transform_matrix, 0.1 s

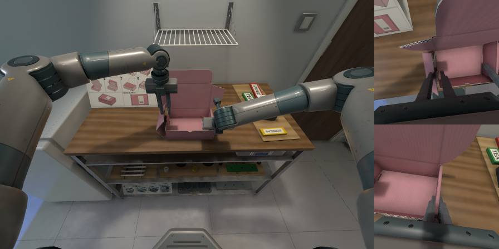R 635 -131 39, 56 0 -83, 0 -100 0, 9. L 661 105 132, 0 0 -100, 1 -100 0, 25. Base. Head 0 47. Camera 136 0 604, 68 0 -73, 0 -100 0
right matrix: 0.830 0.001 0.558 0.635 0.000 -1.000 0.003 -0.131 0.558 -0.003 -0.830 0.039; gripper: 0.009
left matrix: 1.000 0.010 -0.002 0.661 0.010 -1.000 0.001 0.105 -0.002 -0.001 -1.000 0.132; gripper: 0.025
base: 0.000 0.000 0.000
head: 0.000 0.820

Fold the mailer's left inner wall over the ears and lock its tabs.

right matrix: 0.829 0.001 0.559 0.635 -0.001 -1.000 0.004 -0.132 0.559 -0.004 -0.829 0.038; gripper: 0.000
left matrix: 0.997 0.026 0.076 0.657 0.029 -0.999 -0.032 0.143 0.075 0.034 -0.997 0.169; gripper: 0.020
